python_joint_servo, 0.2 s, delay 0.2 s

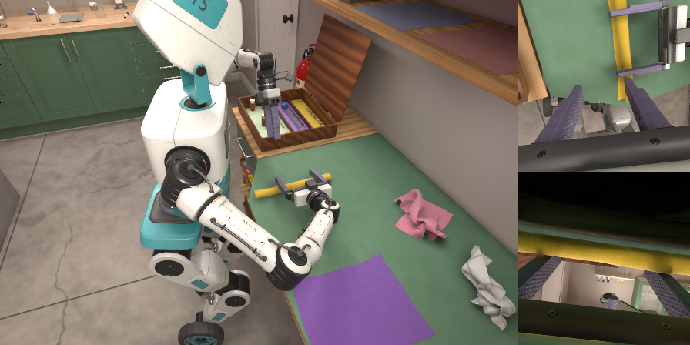R joints 64 34 -93 91 -26 44 -99, 374 80 30, -28 93 -24, -96 -28 0, 128. L joints 85 75 -61 142 110 -81 85, 299 169 159, 12 -40 -91, 25 -87 42, 64. Torso joints 281. Base. Camera 215 -790 812, 2 75 -66, 100 -4 -1
right.servo_j([1.112, 0.600, -1.616, 1.591, -0.458, 0.773, -1.732])
right.gripper.move(0.128)
left.servo_j([1.482, 1.302, -1.065, 2.473, 1.925, -1.412, 1.491])
left.gripper.move(0.064)
torso.move(0.281)
base.move(0.000, 0.000, 0.000)

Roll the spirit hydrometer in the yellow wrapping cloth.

right.servo_j([1.100, 0.568, -1.622, 1.589, -0.479, 0.735, -1.736])
left.servo_j([1.482, 1.301, -1.065, 2.471, 1.926, -1.413, 1.490])
